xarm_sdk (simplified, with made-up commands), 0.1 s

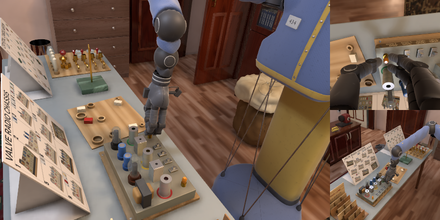R 765 -33 94, 16 0 -99, 15 99 2, 13, tips 0 -18 177, 15 18 178, -15 17 178. Base. Camera 1089 616 651, -42 -72 -55, -89 46 8
arm.set_servo_cartesian([765.1, -32.7, 94.1, 178.6, 8.9, 171.3])
arm.set_gripper_position(75)
arm.move_thumb(0.0, -18.4, 176.9)
arm.move_index(15.2, 17.6, 178.3)
arm.move_middle(-15.2, 17.3, 178.2)
base.move(0.0, 0.0, 0.0)

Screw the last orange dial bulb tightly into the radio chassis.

arm.set_servo_cartesian([766.6, -32.4, 93.9, 182.0, 8.6, 194.9])
arm.set_gripper_position(73)
arm.move_thumb(0.0, -19.0, 177.1)
arm.move_index(15.2, 17.4, 178.5)
arm.move_middle(-15.2, 17.8, 178.3)
base.move(0.0, -0.1, 0.0)
